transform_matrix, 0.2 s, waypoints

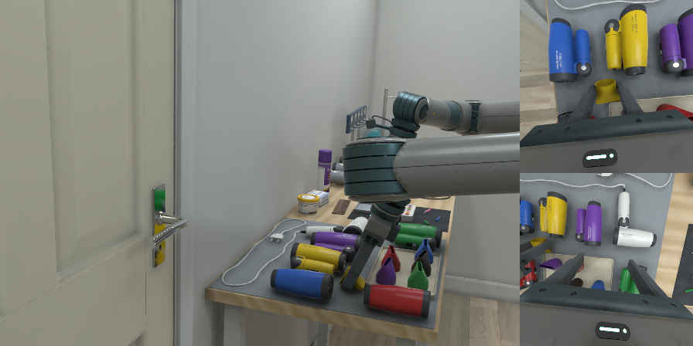R 511 -311 131, 20 6 -98, -14 -99 -9, 106. L 552 -64 23, 36 -2 -93, -4 -100 1, 51. Camera 445 1197 549, 25 -94 -23, -96 -26 4
right matrix: 0.971 -0.139 0.196 0.511 -0.154 -0.986 0.060 -0.311 0.185 -0.089 -0.979 0.131; gripper: 0.106
left matrix: 0.934 -0.038 0.356 0.552 -0.033 -0.999 -0.021 -0.064 0.356 0.007 -0.934 0.023; gripper: 0.051

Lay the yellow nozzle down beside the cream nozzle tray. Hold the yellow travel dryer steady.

right matrix: 0.968 -0.140 0.208 0.512 -0.155 -0.986 0.061 -0.311 0.196 -0.091 -0.976 0.131
left matrix: 0.936 -0.031 0.351 0.552 -0.028 -1.000 -0.013 -0.063 0.351 0.002 -0.936 0.018; gripper: 0.069
